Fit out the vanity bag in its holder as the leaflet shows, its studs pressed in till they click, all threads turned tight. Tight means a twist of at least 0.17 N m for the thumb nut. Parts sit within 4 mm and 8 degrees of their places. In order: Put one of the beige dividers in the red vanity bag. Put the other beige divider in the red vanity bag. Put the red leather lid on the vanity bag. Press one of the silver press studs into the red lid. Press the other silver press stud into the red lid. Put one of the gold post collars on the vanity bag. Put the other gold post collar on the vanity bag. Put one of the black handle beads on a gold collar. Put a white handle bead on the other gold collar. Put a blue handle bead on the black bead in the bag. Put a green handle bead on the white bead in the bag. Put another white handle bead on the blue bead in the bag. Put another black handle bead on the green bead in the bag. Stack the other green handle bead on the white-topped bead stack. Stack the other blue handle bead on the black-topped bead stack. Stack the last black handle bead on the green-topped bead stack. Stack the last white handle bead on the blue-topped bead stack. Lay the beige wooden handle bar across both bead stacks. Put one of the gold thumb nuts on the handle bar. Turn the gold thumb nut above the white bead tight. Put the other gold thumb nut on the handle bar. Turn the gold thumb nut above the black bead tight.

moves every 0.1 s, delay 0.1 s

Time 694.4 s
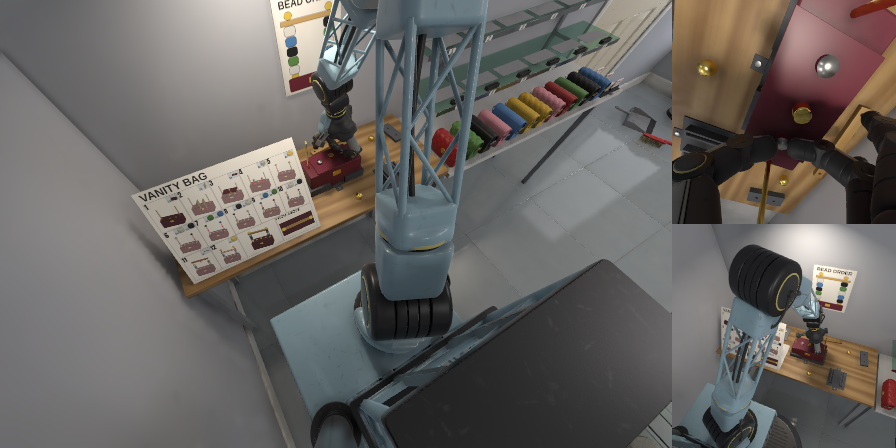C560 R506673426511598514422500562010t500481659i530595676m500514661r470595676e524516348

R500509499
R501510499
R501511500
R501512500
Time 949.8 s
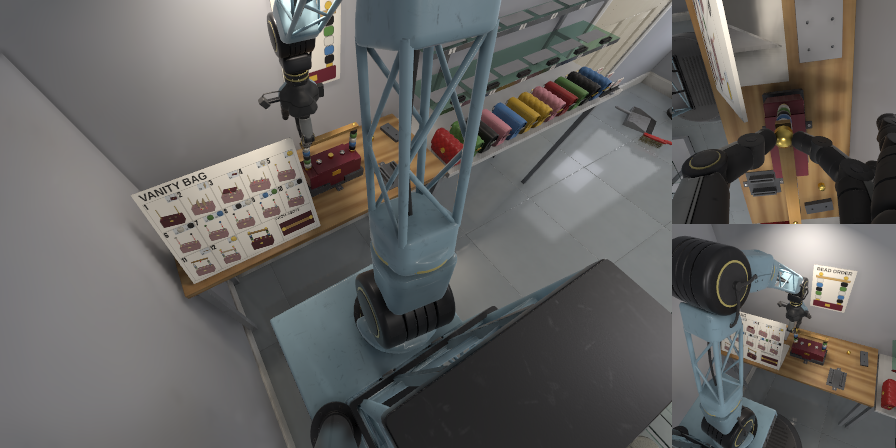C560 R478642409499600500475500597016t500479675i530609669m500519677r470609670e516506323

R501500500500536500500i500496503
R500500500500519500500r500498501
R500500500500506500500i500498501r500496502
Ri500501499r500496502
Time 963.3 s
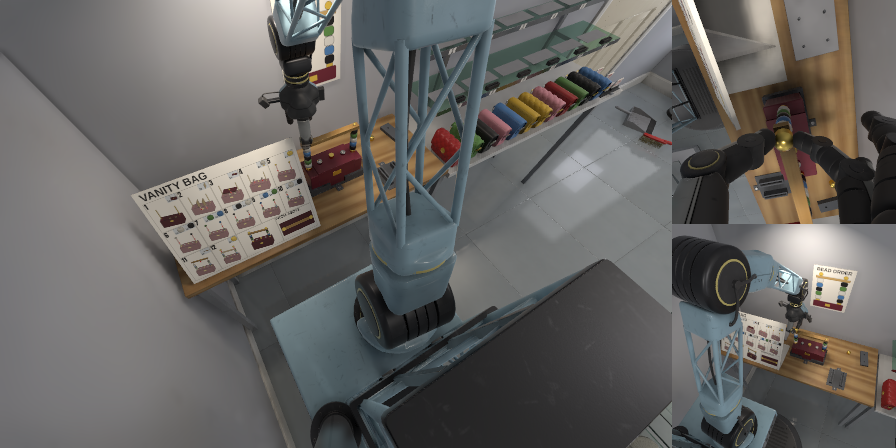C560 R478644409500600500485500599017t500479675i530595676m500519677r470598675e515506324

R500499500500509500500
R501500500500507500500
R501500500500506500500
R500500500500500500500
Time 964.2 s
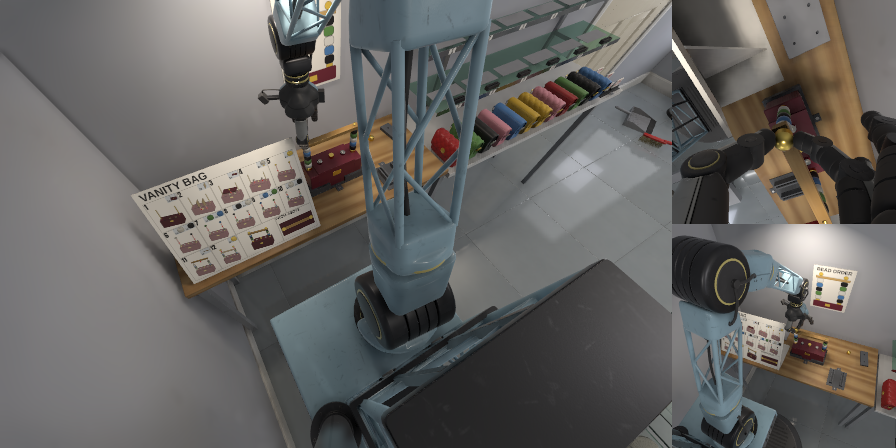C560 R478644409500600499496501600017t500479675i530595676m500519677r470598675e514506324

R500500500500505500500
hold
hold
R500499500t500524489m500461479
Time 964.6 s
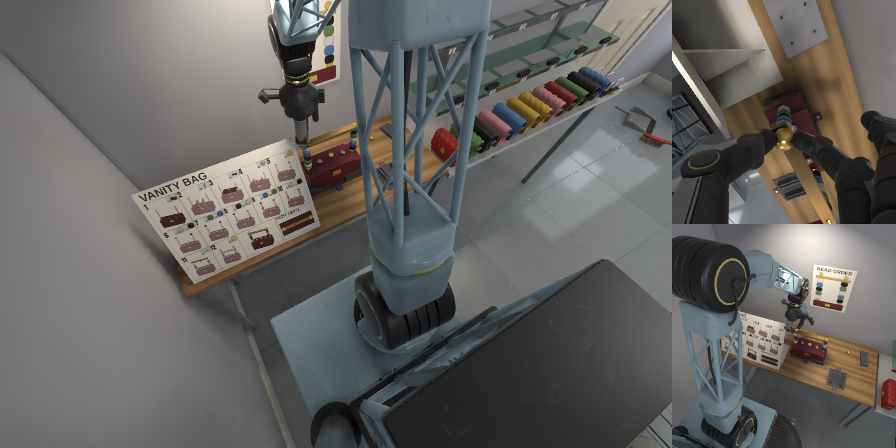C560 R478643409500600499499501600018t500478675i530595676m500520678r470598675e514506324

Rt500508497m500486495
Rt500499500m500500501
R501498499m500501500
R501497499500501500500t500499500
R500496500m500500499
R500492501t500497500i500502499m500501499r500502499
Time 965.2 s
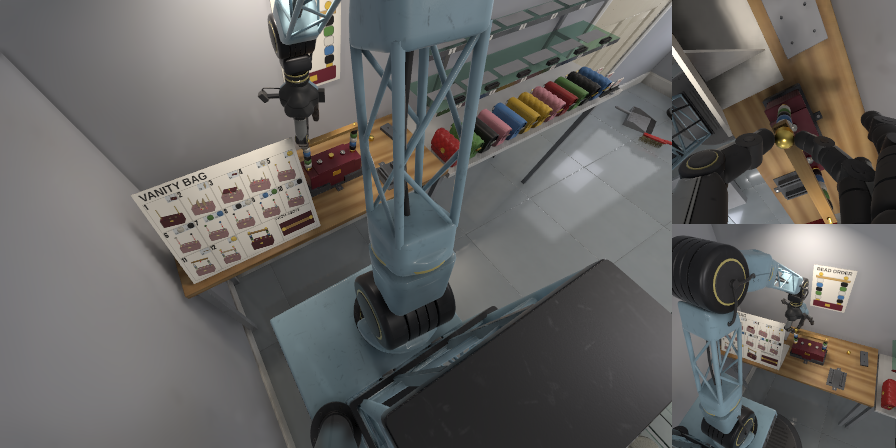C560 R478643409500600499500501600022t500477675i530595676m500522678r470598675e514506323

R501488501t500493500i500511495m500506499r500510494
R503486501500498500500i500516491m500506500r500516491
R506488503500496500500t500496501i500521488r500516490
R511490508500492500500t500498501i500519487r500514490
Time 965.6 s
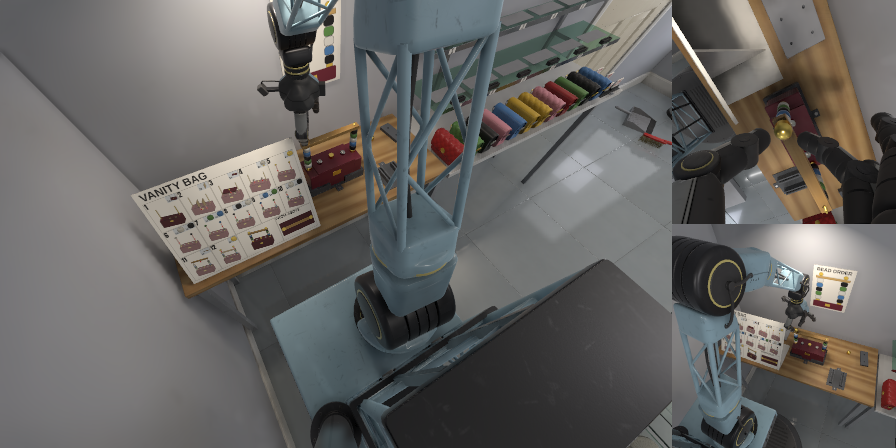C560 R479637410499600500497500600033t500471675i530610668m500527678r470612667e516505321

R518492513500487500500i500514490r500510492
R529494520499480499500i500507494r500509493
R538497526499474499500i500504497r500506495
R544501531499470499500i500501499
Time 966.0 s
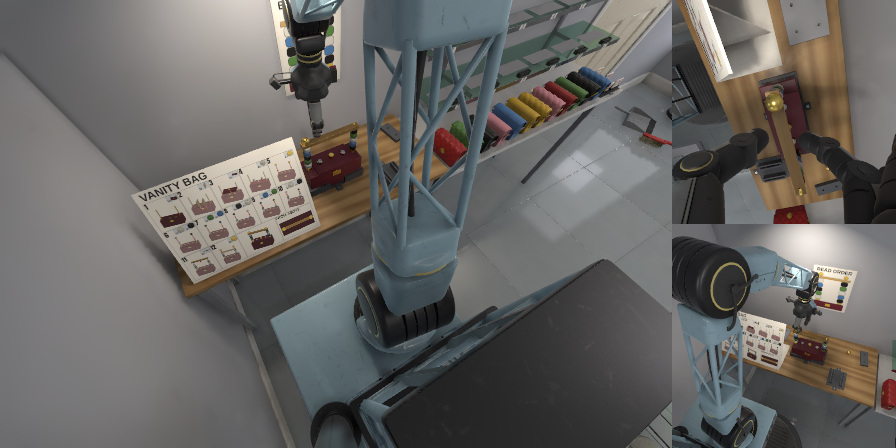C560 R488635416500600499475501597034t500470676i530623658m500527678r470623659e518505322

R546502532499469500500i500502498r500501499
R546505533499468500500
R546509534500466500500
R542517534500466500500
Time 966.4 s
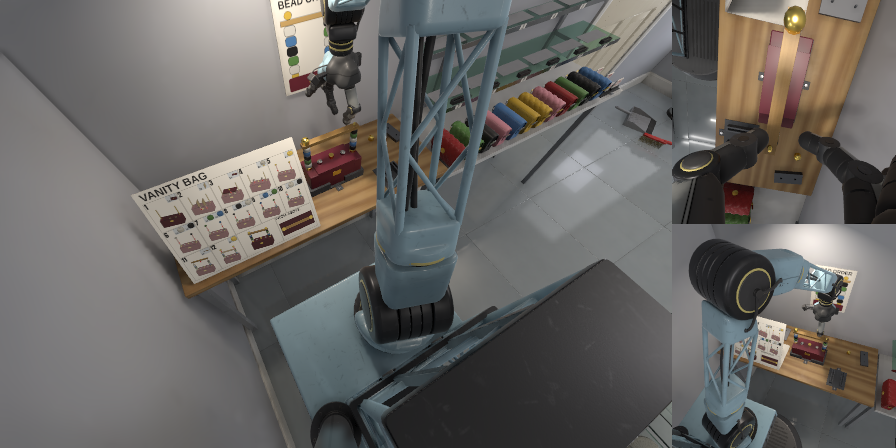C560 R509637432501600498430502571034t500470676i530624657m500527678r470623658e524509335

R536525533500468500500r500502498
R530534534501468500500
R526540535501468501500
R525544535501468501500
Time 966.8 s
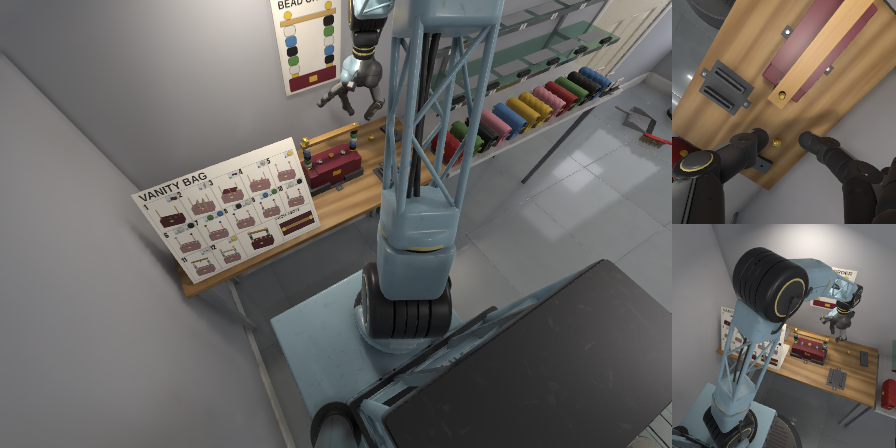C560 R522648444501600498407502537034t500470676i530625657m500527678r470623659e529515346

R524546536501468501500r500503497
R523546536502468501500
R522545536502469501500
R519544531502473500500
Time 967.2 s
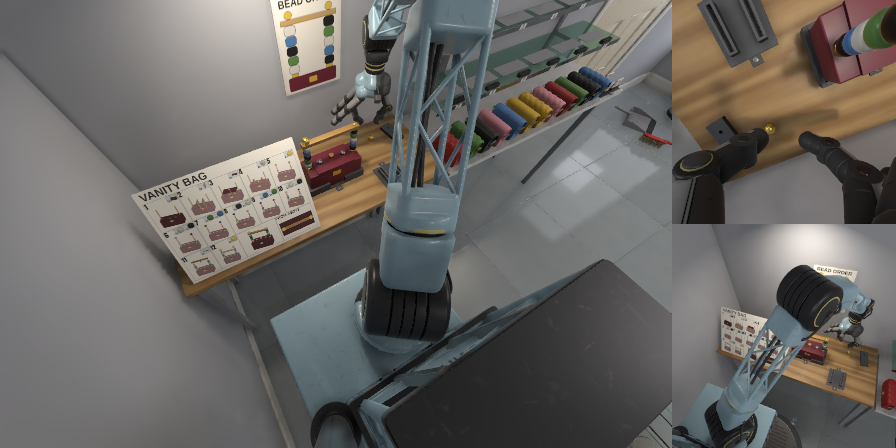C560 R532667459500600499400500491034t500470676i530625657m500527678r470623659e538528365

R514541524502479500500
R508534514502487500500
R504526507501494500500
R500516502501498500500
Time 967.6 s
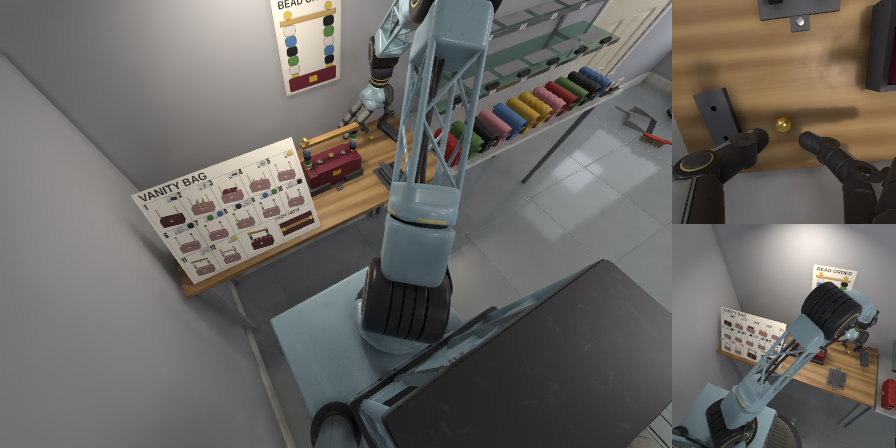C560 R537684468500600499407500464034t500470676i530625657m500527678r470622659e546543379

hold
hold
R500499500
hold
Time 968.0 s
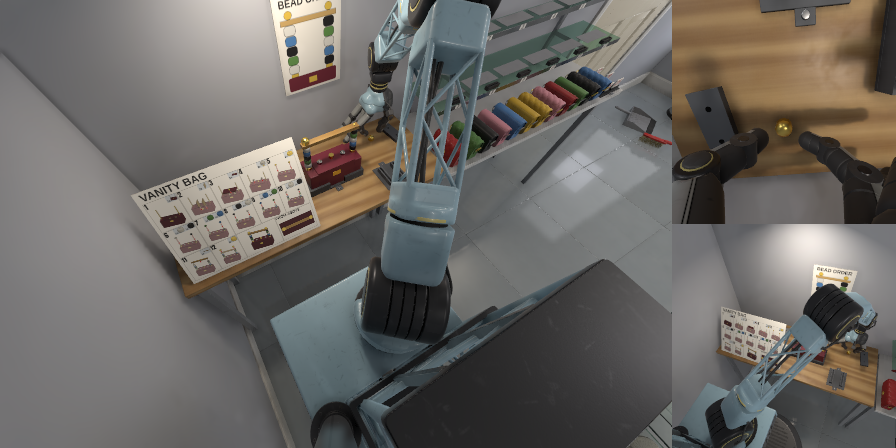C560 R537686469500600500407500464034t500470676i530625657m500527678r470622659e546544379

R500506500
R499514501
R499519501500499500500
R499517500
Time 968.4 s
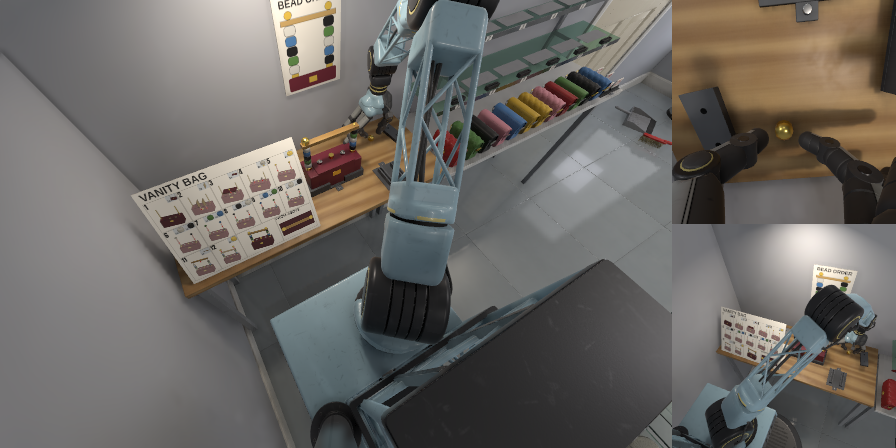C560 R537691469500600500407500464034t500470676i530625657m500527678r470622659e546546381

R500510499
hold
hold
hold
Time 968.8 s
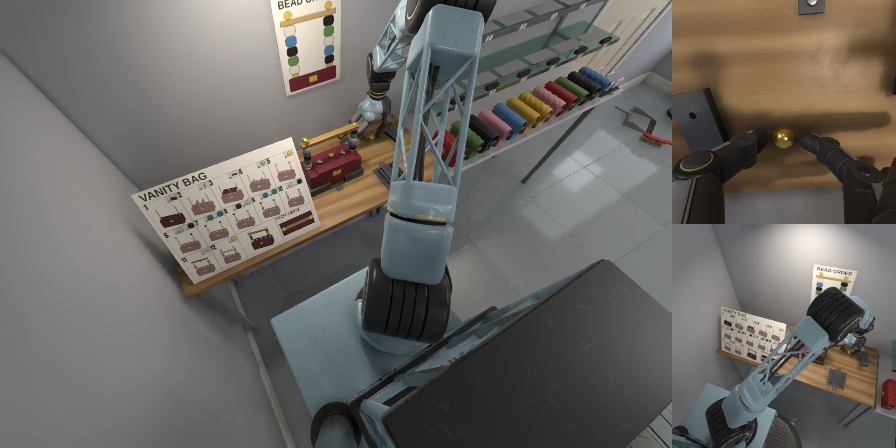C560 R537693469500600500407500463034t500470676i530625657m500527678r470622659e546548383

Rt500503500m500498500r500502498
Rt500505500m500496500
Rt500505500
Rt500505500m500496500
Rt500505500m500496500
Rt500505500m500496500
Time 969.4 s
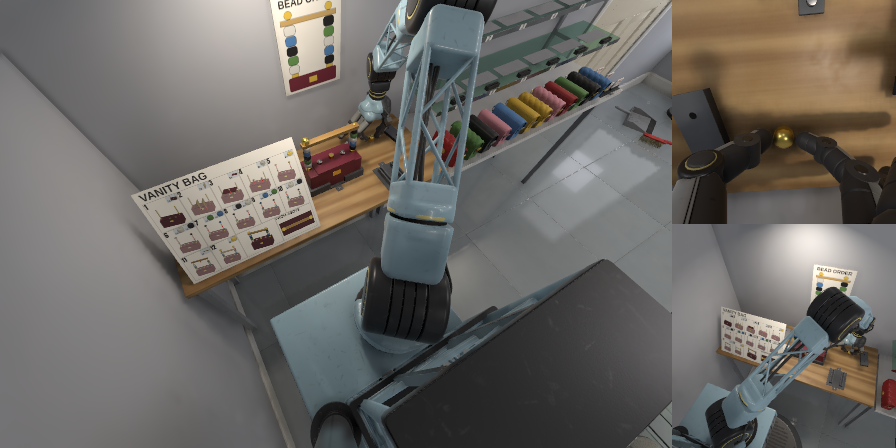C560 R537693469500600500407500463025t500475676i530625657m500523678r470621660e546548382

Rt500505500m500496500
Rt500502499m500496499
Rt500506497i500495504m500490496r500500499
Rt500510496i500493506m500483494r500496503
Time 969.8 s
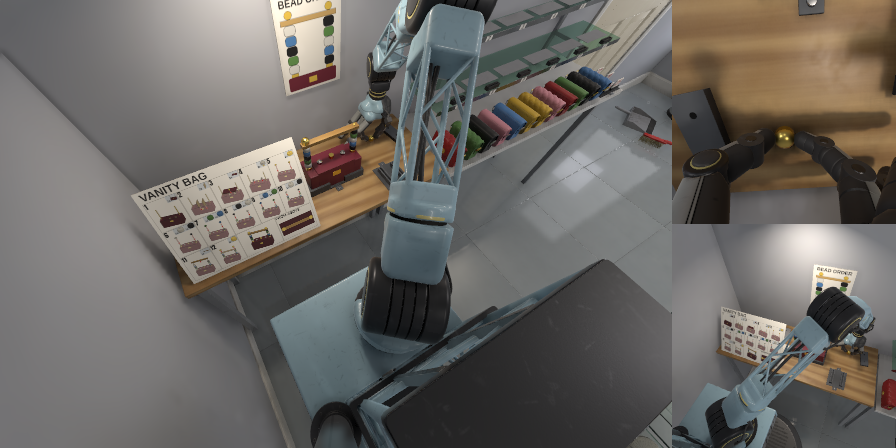C560 R537693469500600500407500463020t500478676i530624658m500521678r470621661e546547382

R500498500t500511496i500493506m500483494r500493506
R500490500t500511496i500492506m500483494r500494505
R499482500i500492506r500495503
R497476499500499500500i500492506r500496503
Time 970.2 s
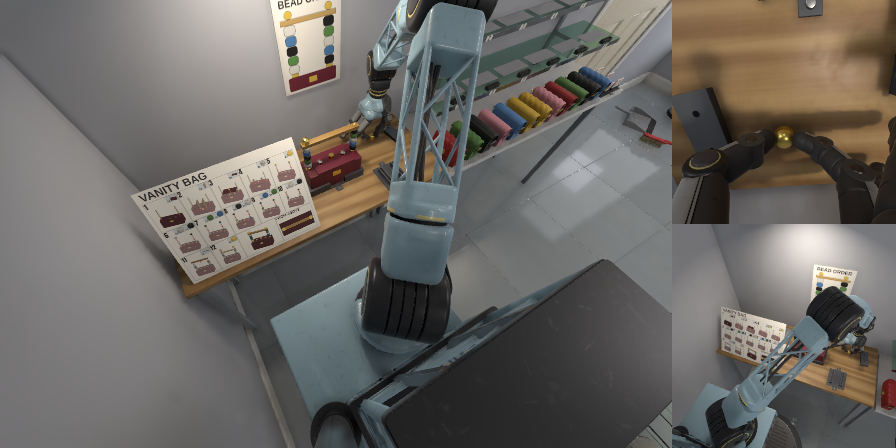C560 R537690469500600500407500463018t500479676i530614665m500520678r470611668e546546381

R494471498499497500500i500492505r500497502
R488460494499494501500i500492505
R483449492499491501500i500492505
R479443488498488501500i500492505
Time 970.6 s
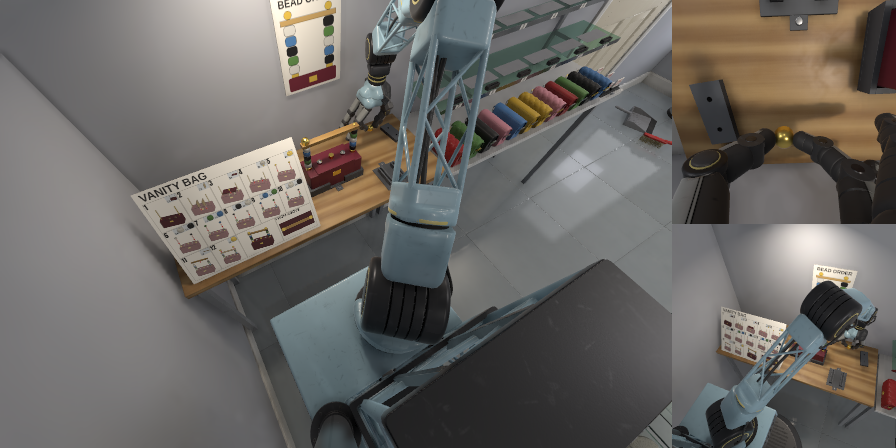C560 R532674467499600499410499456018t500479676i530605671m500520678r470608670e545537374

R477442486498486501500r500499501
R477443484498485501500
R478445480498485501500
R481453477499485501500r500500499
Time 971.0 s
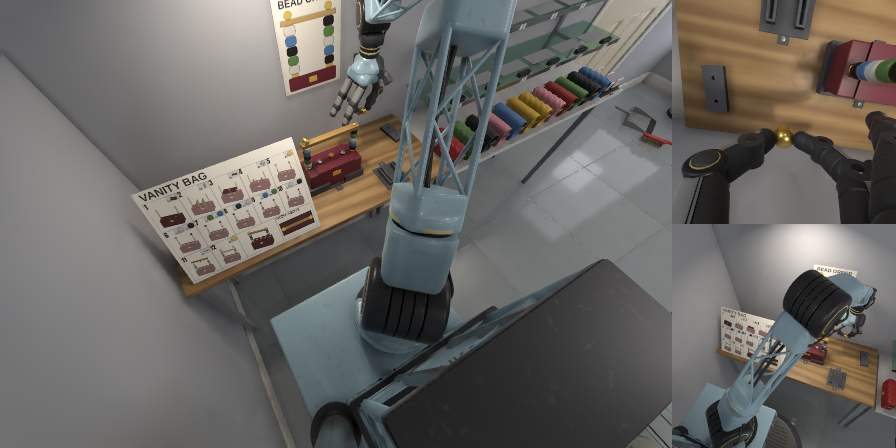C560 R524653461498600498420497440018t500479676i530599675m500520678r470607671e544529365

R486462471499483501500
R489468461500479501500
R491473454501477500500
R492480453502478499500
